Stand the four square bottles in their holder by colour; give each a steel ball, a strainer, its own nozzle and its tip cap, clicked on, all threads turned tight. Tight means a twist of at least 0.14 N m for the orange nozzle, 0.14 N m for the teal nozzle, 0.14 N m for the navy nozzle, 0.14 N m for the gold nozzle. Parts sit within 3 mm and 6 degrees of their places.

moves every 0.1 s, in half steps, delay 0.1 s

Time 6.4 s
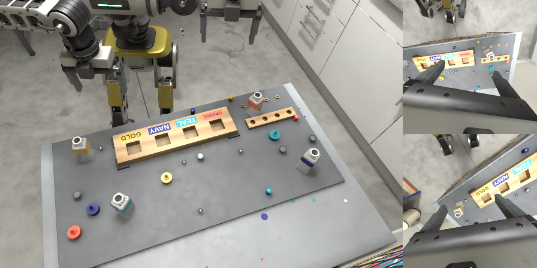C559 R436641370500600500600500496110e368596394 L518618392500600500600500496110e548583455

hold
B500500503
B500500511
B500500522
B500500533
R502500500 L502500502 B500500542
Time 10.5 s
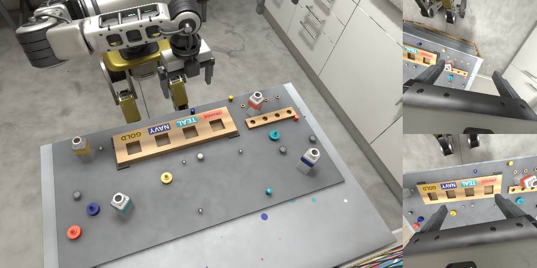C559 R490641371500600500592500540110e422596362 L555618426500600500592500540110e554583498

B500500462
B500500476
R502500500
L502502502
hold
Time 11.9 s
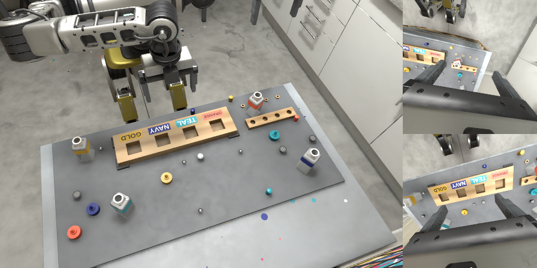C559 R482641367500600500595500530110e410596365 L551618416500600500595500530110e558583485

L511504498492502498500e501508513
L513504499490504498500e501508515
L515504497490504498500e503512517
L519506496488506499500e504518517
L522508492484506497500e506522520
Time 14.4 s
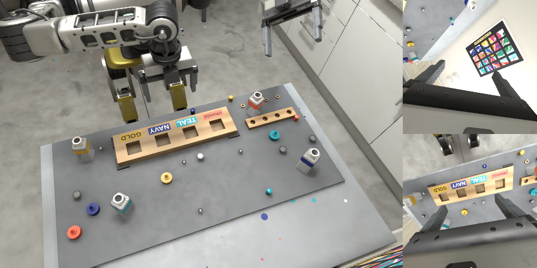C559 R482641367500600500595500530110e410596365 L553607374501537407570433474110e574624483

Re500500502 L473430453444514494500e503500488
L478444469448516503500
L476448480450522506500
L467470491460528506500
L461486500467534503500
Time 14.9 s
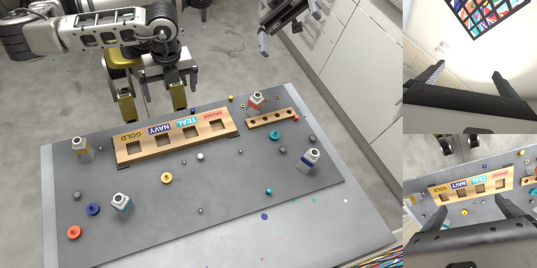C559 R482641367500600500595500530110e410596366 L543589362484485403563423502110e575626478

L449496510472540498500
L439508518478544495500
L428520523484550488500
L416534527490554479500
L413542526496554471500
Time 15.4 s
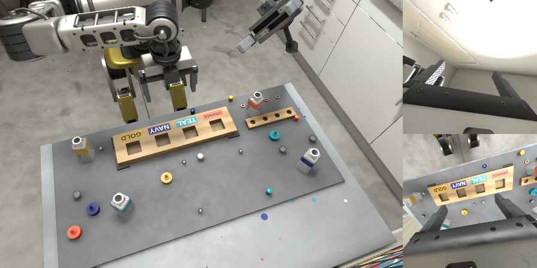C559 R482641367500600500595500530110e410596366 L527591366446468422559419493110e575626476

L415548523500550463500
Re502500500 L427552517503542458500e503482458
L440556512505534456500e501474459
L453558510510528453500e499468465
L466566507512524452500e497466465
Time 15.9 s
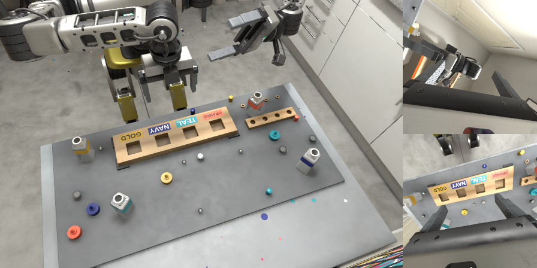C559 R482641367500600500595500530110e410596366 L509603371415491448525406476110e576623467

L480570508515520450500e496466471
L494576511518516446500e493462474
L508578512520512445500e492458480
L521578515520510443500e491458484
L535578518522508443500e491462486
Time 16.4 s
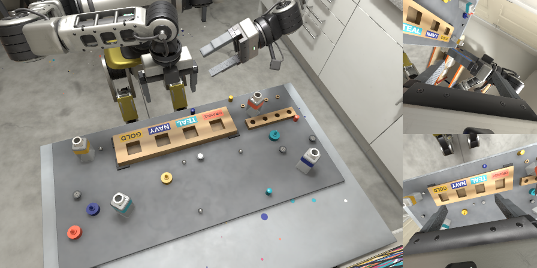C559 R482641367500600500595500530110e410596366 L505622374415540466474412461110e574613460

L549572521524504444500e488460487
L561562521524502446500e488460491
L567550522522498447500e487462493
L571540523521496449500e488464497
L573530524521494451500e488466497
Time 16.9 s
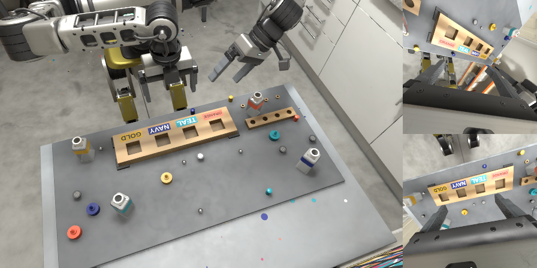C559 R482641367500600500595500530110e410596366 L521641380450585483433450446110e571601457

L573522524517492457500e488470499
L569512523517492461500e487472501
L563506522514492464500e489476502
L554500518511492470500e491480502
L546498516509492475500e491484502
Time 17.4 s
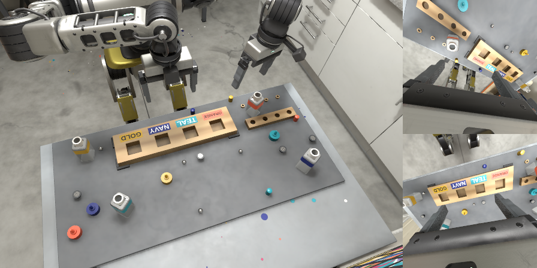C559 R482641367500600500595500530110e410596366 L539645386486599495425486435110e568595457

L538496514508492481500e493486503
L527496510505494485500
L517496506504498491500
L507500504503500497500
hold
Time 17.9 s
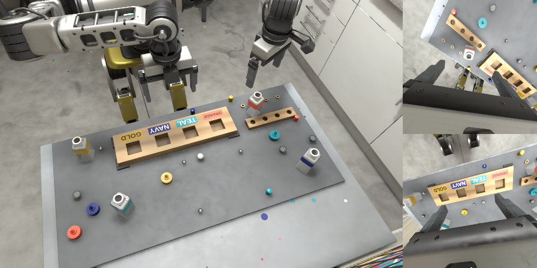C559 R482641367500600500595500530110e410596366 L547644388500600500427500431110e567592458

hold
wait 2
R505502497498500498500
R510504490495498493500
R518506481492496488500
R524506474491494486500
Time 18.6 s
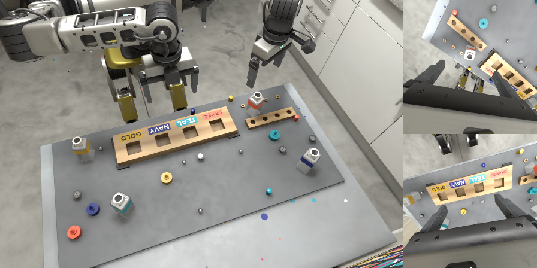C559 R483641366502600498595498531110e410596365 L547645388500600500427500431110e567592458

R533506468488492481500
R541506462483490476500
R545504454477486473500
R550498449474484470500
R554492446470480467500
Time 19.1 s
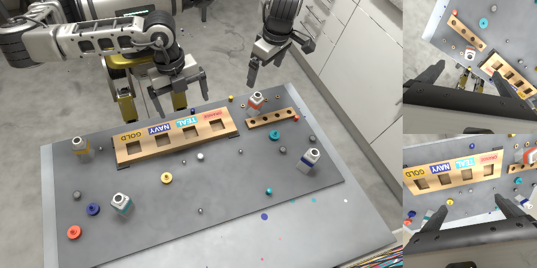C559 R492643356522596485590486540110e409599364 L547645388500600500427500431110e567592458

R559486443466478466500e489512494
R561478444460474465500e487514493
R560470447457470464500e485516493
R559460455453464463500
R557452463446462464500
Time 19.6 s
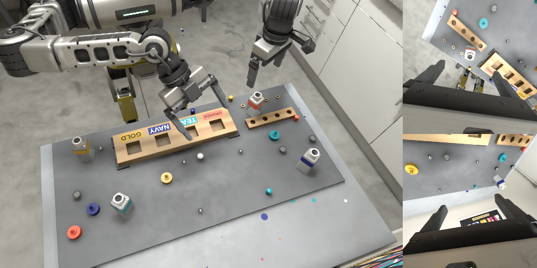C559 R508638342555576466572477566110e406603362 L547645388500600500427500431110e567593458

R552444476442460465500
R547438490438456466500e483518492
R542430505433456467500e482508496
R534426515431456471500e486506497
R524424530430454475500e488498499
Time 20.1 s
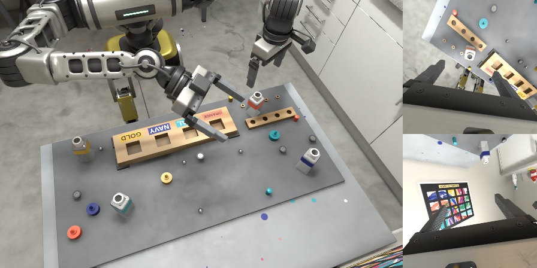C559 R522621337590528466533511594110e401608360 L547645388500600500427500431110e567592458

R516428540429454479500e487486503
R508442551428452485500
R500466559428450495500
R489490561430448503500e494472509
R477518560434448514500e492474509
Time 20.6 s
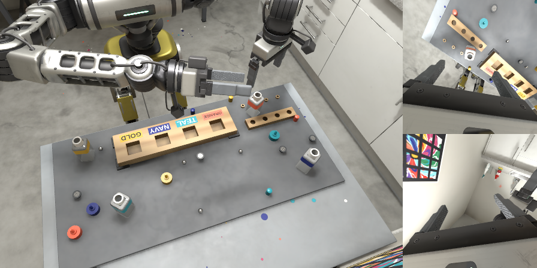C559 R525607348600503497501563578110e399604361 L547645388500600500427500431110e567593458

R464546552437450525500e490474510
R453564537440454532500e494474511
R441578518443458539500e494474511
R427584499447462546500e494474511
R416584482450466551500e494476511
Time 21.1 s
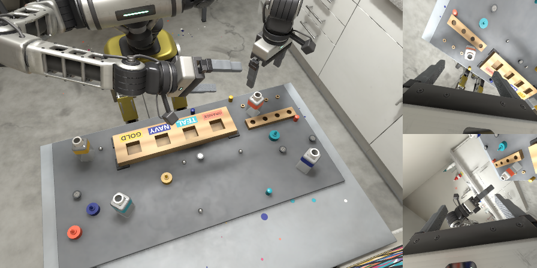C559 R514619360588535530457588523110e397597364 L547645388500600500427500431110e567593458

R407578468456472554500e496478511
R401568456460478555500e496478511
R396556449466484554500e496480511
R397542445468490553500e496480511
R399530446473494549500e496484509
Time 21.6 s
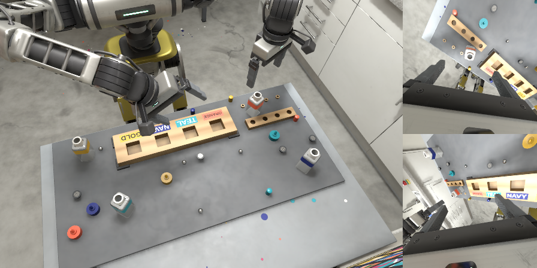C559 R486640349547585523418552476110e394590367 L547645388500600500427500431110e567592458

R405518449476496544500e498482510
R414510453481498541500e498486510
R424502461484500535500e501490506
R437498468485502530500e499492506
R450494475489502524500e499492504
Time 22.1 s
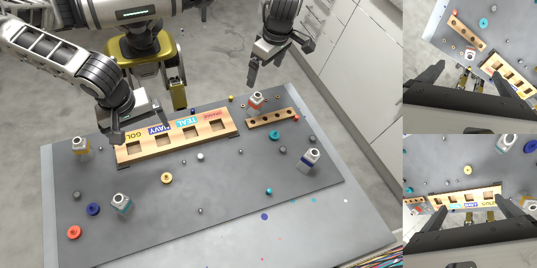C559 R464643337514599507407516468110e393587369 L547645388500600500427500431110e567593458

R463494482492502517500e502494502
R478496489496502511500e502496502
R489500494
R498500500
hold
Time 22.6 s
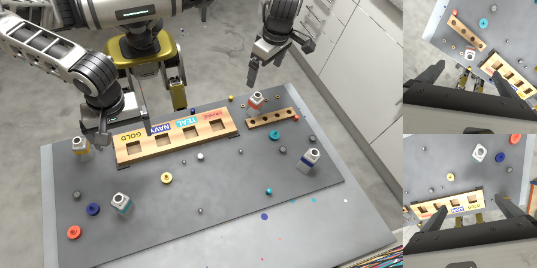C559 R455642333500600500405500469110e393586369 L547645388500600500427500431110e567592458

hold
L500502500500500500460
L500516500500500500460
L500536500500500500462e513528497
L500562500e522552492
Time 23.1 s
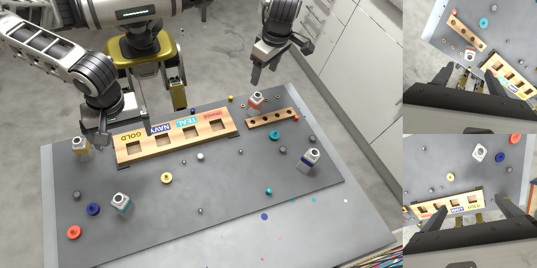C559 R455642333500600500405500469110e393586369 L547648388500600500427500431064e568595457

L500578500e524560493
L500566500e517546496
L500544500e511530498
L500520500498500498500
L500506500
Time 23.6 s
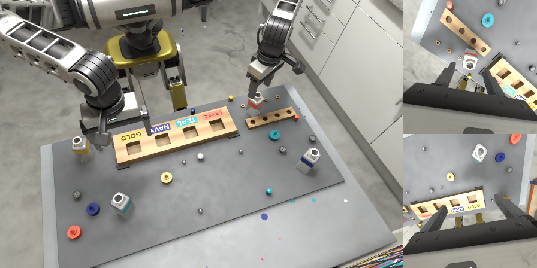C559 R455642333500600500405500469110e393586369 L547663389500600500427500431064e572605456

hold
hold
R498508489500508500460 L500512500
R495518474500520500460 L500524500500500502500
R494532454500536500471 L500536500
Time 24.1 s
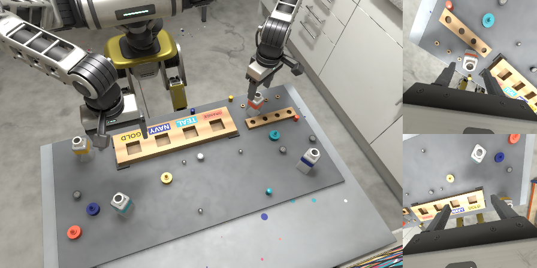C559 R455644330500600500403500475070e394587369 L547665389500600500427500431064e572606456

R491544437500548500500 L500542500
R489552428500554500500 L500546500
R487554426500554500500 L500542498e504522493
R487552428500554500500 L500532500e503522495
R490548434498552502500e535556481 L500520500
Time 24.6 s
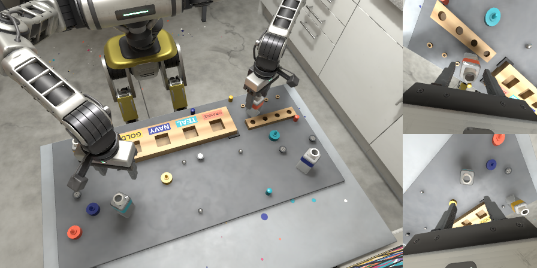C559 R452657312500600501403500523064e402598363 L547676388500600500427500431064e573611455

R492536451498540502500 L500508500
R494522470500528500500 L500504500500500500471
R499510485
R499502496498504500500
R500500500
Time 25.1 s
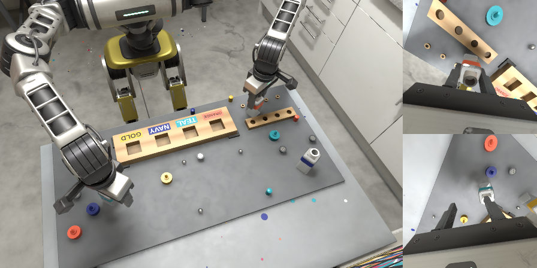C559 R451663304500600500410500544064e407605361 L547677388500600500427500431039e573611455

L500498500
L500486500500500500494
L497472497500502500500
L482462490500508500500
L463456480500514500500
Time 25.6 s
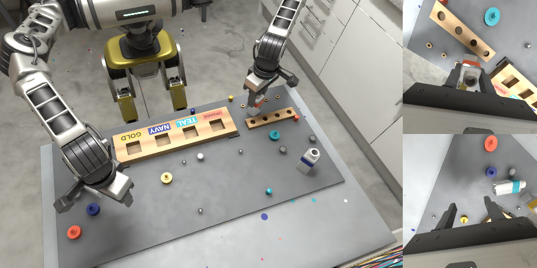C559 R451662304500600500410500544064e406605361 L545672388500600499426499433040e573610454

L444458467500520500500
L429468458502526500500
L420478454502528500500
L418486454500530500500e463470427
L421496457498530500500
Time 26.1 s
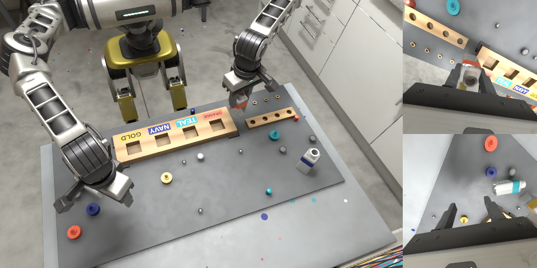C559 R451662304500600500410500544064e406605361 L527664377500600501412500452040e565602437

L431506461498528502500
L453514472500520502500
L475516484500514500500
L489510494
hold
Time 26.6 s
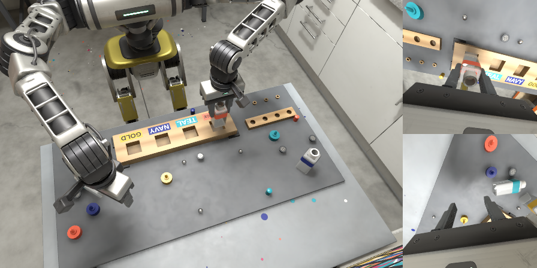C559 R451663304500600500410500544064e406605361 L515667370500600500405500468040e559601426

hold
hold
R498492502
R492484509502498500500
R476486528502490500500
R459492548500480500500
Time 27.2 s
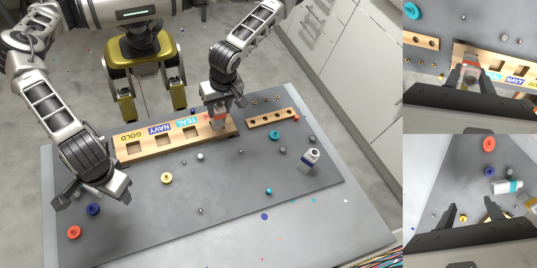C559 R449661306500600500410500543064e405603362 L515667370500600500405500468040e559601426

R443496564500474500500
R437500573500472500500
R437504576500470500500
R436506578502468500500
R436506578502468500500e402510528
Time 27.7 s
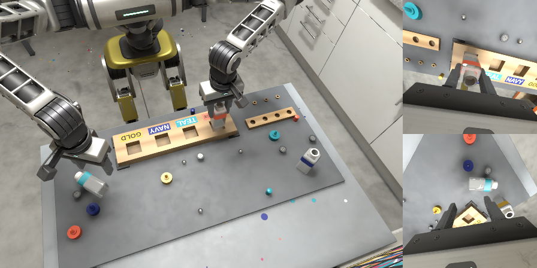C559 R432661326500600499401500516064e375594368 L515667370500600500405500468040e559601426

R435506576502470500500
R437506573502470500500 L500500500
R443506567502470500500
R456506552502478500500
R473504531502486500500
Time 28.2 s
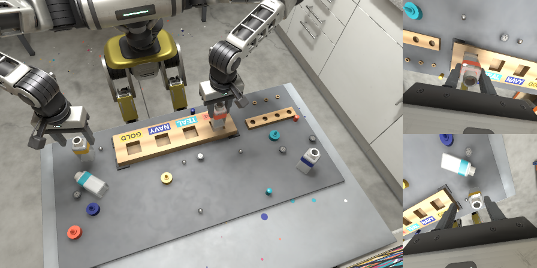C559 R417662344501600500400501490064e353599377 L515667371500600500405500468040e559601427

R489502514502492502500
hold
hold
hold
R500512500 L500514500
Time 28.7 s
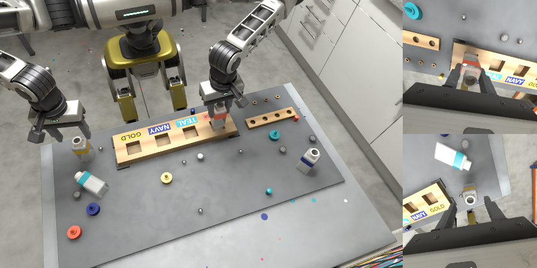C559 R415662346500600500401500487064e352599378 L515667370500600500405500468040e559601426

R500524502500502500500 L502528500
R500536502 L502536500
R500544502e496526491 L502536500
R500546500 L500528500
R500542500 L500516500
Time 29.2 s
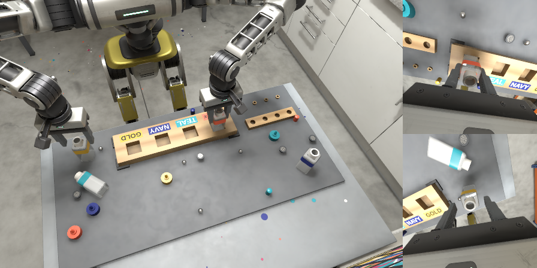C559 R415672346500600501401500488064e351604376 L515675370500600500405500468040e560605425

R500530500 L500508500500502500500
R500520500 L500504500500502500516
R500510500
R500504500
R500502500 L500498500
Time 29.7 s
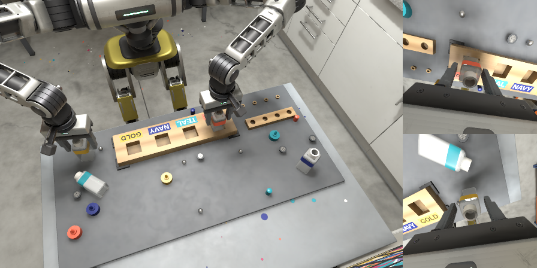C559 R415677346500600500401500488064e352606375 L515676370500600500405500469056e560605425

R500502500500502500471 L500496500
R500500500 L500482500
L502462498
L507432495498496500500
R500496500 L516410493498494500508e496462520
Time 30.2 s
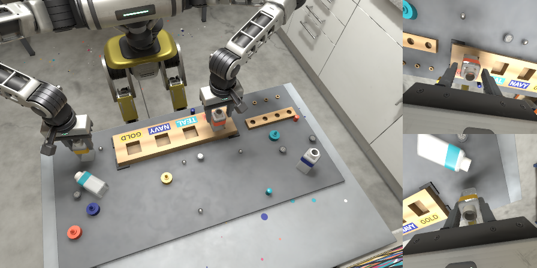C559 R415677346500600500401500489040e352606375 L516668370500600499405500468056e560602427

R500482500500500500494 L536410483496488499500
R500466500 L557424471495484497500
R506454499500498500500 L578450461493480496500
R516450501 L591472456491480496500
R542458503500494500500 L598492452491478496500
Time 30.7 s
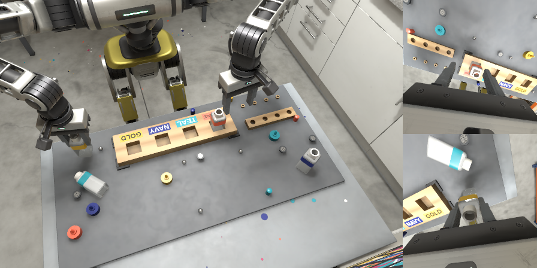C559 R417668346500600500401500488039e352603376 L532650362503600494411500454064e561598431

R571472505500488500500 L600506452493478494500
R592490509500484500500e577472465 L600516452493480494500
R602500510500484500500e587476465 L598522452491480494500
R602508510500484498500e589486468 L596528453491480492500
R594512510500486498500 L594534453493480492500
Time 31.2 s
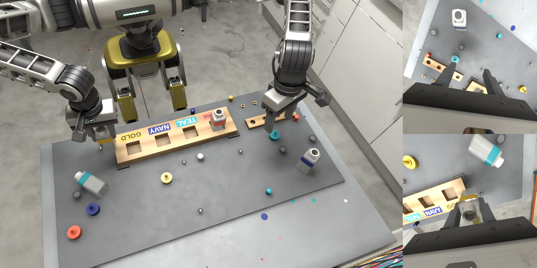C559 R438665348499600500403499476039e368597369 L557654350508599488421499439064e561601429

R570510507498488498500 L590536454493478492500
R544508503500492500500 L585536459491480492500
R520504500500496500500 L564528469493486494500
L539520480497490497500
L517510489498494498500
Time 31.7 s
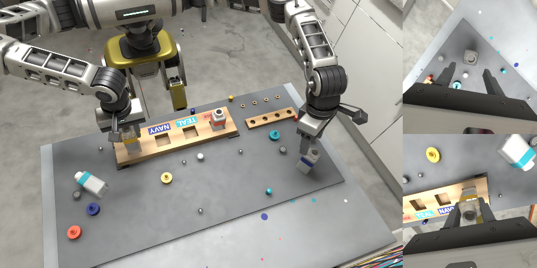C559 R451667349500600500405500468040e383597364 L578663340515598485433500426064e557609419

L505504497498498498500
L500500498
hold
hold
L500510498
R500502500 L505522495500502500500
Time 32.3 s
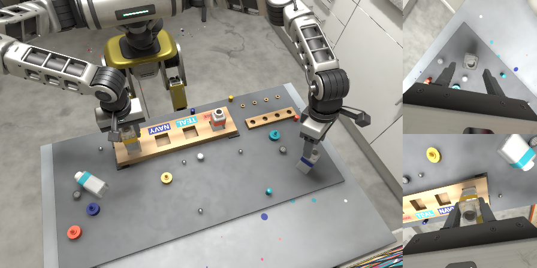C559 R451667349500600500405500468040e383597365 L579663339517597485433500425064e557609418

R500514500 L508536493
R500528500 L508542491
R500536502 L508544491
R498536502 L508542493
R498528500 L505532495
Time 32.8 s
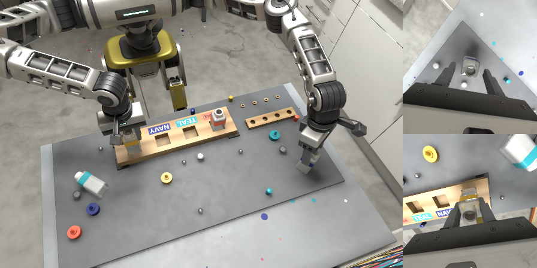C559 R451673349500600500405500468040e383600363 L581673337516597485433500426064e556616416

R500516500 L503520497
R500508500 L500510498
R500502500500500500516 L500502500500500500471
hold
L500500500
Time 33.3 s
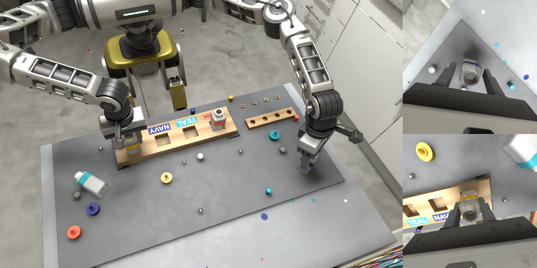C559 R451676349500600500405500468054e383601363 L581677337516597485433500426049e555617415

hold
L500498500
R500488500 L498486500500502500494
R500470500 L492474500
R500446500 L466468507500504500500
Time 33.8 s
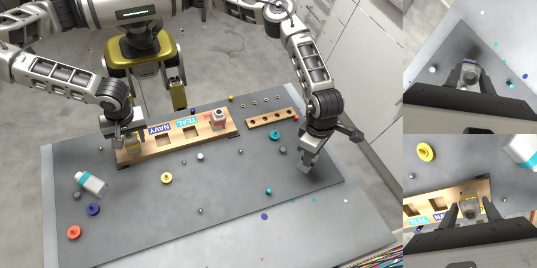C559 R451673349500600500405500468056e383600363 L581674337516597485432500427040e555616415

R498428500502504500500 L436470511500508500500e513462527
R491424496508522502500 L411474516500510500500
R481434494516546503500 L396482519500514500500
R466458487524576501500e477488511 L390488519502514500500
R455478480533598497500e457502509 L388492519502514502500
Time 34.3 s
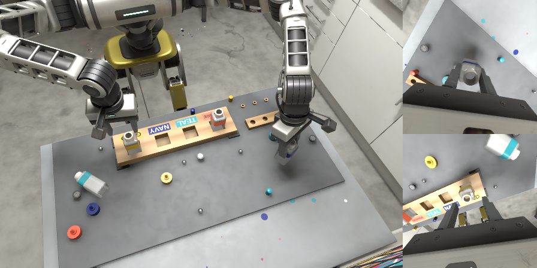C559 R447656348501599511400501501056e379594367 L557668341515597483425500434040e558607421

R445502472537606491500 L388494519500516502500
R438522464534608485500 L388494517500516500500
R439536460529608478500 L388496517502516500500
R441542459524608472500 L386496518502516500500
R444548457519608469500 L388496519500514500500e470478479
